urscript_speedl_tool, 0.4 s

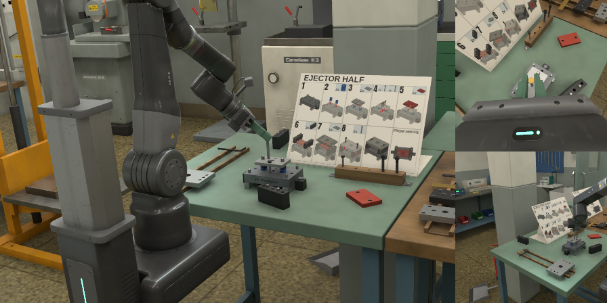R 70 495 1613, 69 71 9, 13 -1 -99, 12. Base. Camera 652, -3 31 95, 100 8 0

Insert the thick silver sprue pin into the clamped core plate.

speedl(in_tool([0.009, 0.000, 0.010, -0.02, -0.02, -0.02]), a=5)
rq_move(255)
set_base([0.000, 0.000, 0.000])
